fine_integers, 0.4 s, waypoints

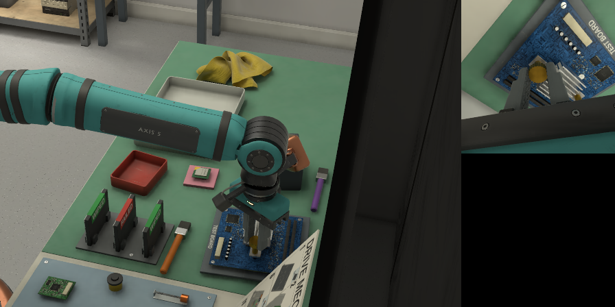R 854 123 65, 0 0 -100, -90 44 0, 23. Camera 1078 -896 1056, -21 77 -60, 96 29 3
85376,12274,6476,16598,-26646,5,2338

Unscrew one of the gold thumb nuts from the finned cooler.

85362,12236,6438,26604,-16658,13,42
